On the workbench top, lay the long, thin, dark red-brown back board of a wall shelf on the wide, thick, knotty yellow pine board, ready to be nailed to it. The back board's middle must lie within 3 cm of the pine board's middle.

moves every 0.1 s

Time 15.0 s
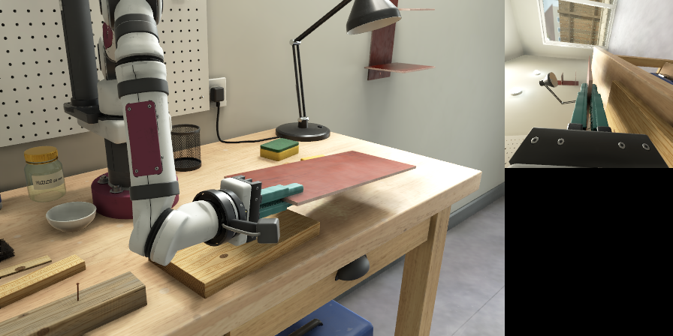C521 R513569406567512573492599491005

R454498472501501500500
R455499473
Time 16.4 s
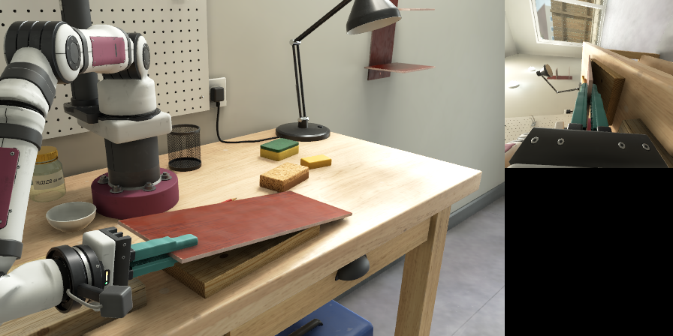C521 R476578381567518572487598487005

R500501500499500501540
R501501501498500502540
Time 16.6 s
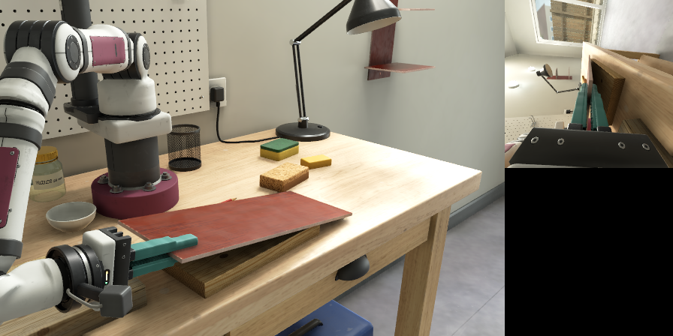C521 R476578381567519572487598486008

R501502501497500503540
R501502501496500504540
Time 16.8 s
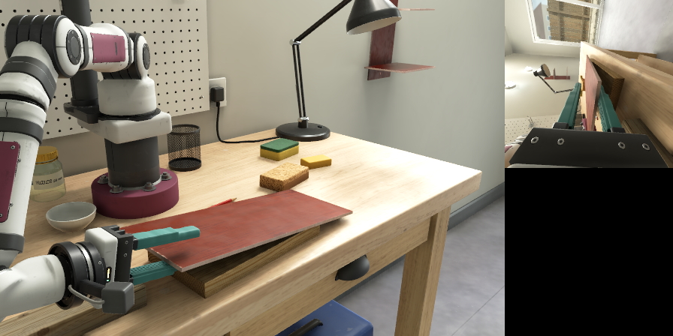C521 R477579382566522572485598484037

R501504501493500507540
R501506501490500510529
